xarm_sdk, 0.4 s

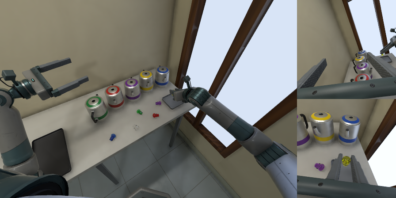R 727 -14 100, 69 40 -60, 50 -87 0, 26. L 519 429 336, 87 -49 -7, -50 -84 -22, 128. Camera 131 18 663, 65 15 -74, 22 -98 0
right.set_servo_cartesian([727.3, -13.9, 100.3, 179.8, -53.2, 30.1])
right.set_gripper_position(175)
left.set_servo_cartesian([519.3, 428.7, 336.0, -108.4, -76.8, -101.7])
left.set_gripper_position(850)

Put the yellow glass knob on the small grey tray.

right.set_servo_cartesian([722.5, -24.9, 59.0, 179.8, -53.1, 30.0])
right.set_gripper_position(138)
left.set_servo_cartesian([519.4, 428.8, 335.9, -108.2, -76.7, -101.9])
